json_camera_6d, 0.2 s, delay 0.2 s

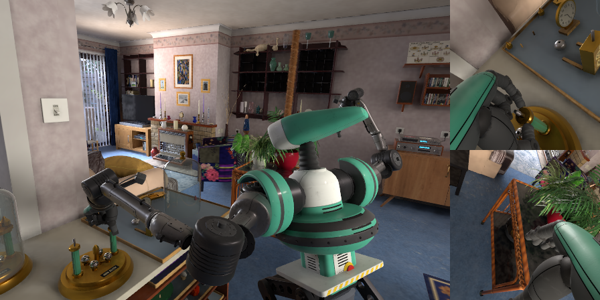R 527 -85 1253, -3 97 23, -47 -21 86, 96, tips 15 -12 123, 21 106 124, 4 106 125, -13 107 122, -28 104 102. L -338 243 742, 8 95 29, 62 18 -76, 14, tips 17 -27 106, 18 -66 108, 6 -45 63, -10 -43 56, -22 -42 51. Base. Camera 1332, 4 -97 -22
{"right": {"position": [0.527, -0.085, 1.253], "rotation": [-0.881, 0.083, -0.466, -0.472, -0.213, 0.855], "gripper": 0.096, "thumb": [0.015, -0.012, 0.123], "index": [0.021, 0.106, 0.124], "middle": [0.004, 0.106, 0.125], "ring": [-0.013, 0.107, 0.122], "little": [-0.028, 0.104, 0.102]}, "left": {"position": [-0.338, 0.243, 0.742], "rotation": [0.780, -0.243, 0.576, 0.621, 0.185, -0.762], "gripper": 0.014, "thumb": [0.017, -0.027, 0.106], "index": [0.018, -0.066, 0.108], "middle": [0.006, -0.045, 0.063], "ring": [-0.010, -0.043, 0.056], "little": [-0.022, -0.042, 0.051]}, "base": [0.000, 0.000, 0.000]}

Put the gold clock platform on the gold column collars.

{"right": {"position": [0.527, -0.085, 1.253], "rotation": [-0.881, 0.083, -0.466, -0.472, -0.213, 0.855], "gripper": 0.096, "thumb": [0.015, -0.012, 0.123], "index": [0.021, 0.106, 0.124], "middle": [0.004, 0.106, 0.125], "ring": [-0.013, 0.107, 0.122], "little": [-0.028, 0.104, 0.102]}, "left": {"position": [-0.337, 0.243, 0.742], "rotation": [0.780, -0.243, 0.577, 0.621, 0.184, -0.762], "gripper": 0.021, "thumb": [0.016, -0.021, 0.106], "index": [0.017, -0.071, 0.107], "middle": [0.006, -0.044, 0.071], "ring": [-0.010, -0.041, 0.061], "little": [-0.021, -0.038, 0.056]}, "base": [0.000, 0.000, 0.000]}
